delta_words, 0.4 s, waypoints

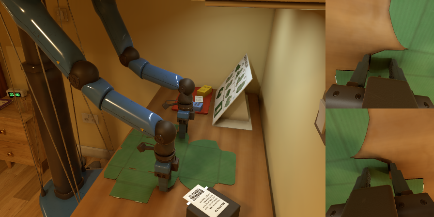R 10 658 685, 2 100 9, -26 9 -96, 45. L 96 657 1001, -2 100 -8, -26 -9 -96, 45. Base. Camera 679, 0 47 88, 100 0 0

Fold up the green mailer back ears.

R right 3 up 10 away 12 tipaway 0 L left 3 up 8 near 12 tipaway 0 B500500500
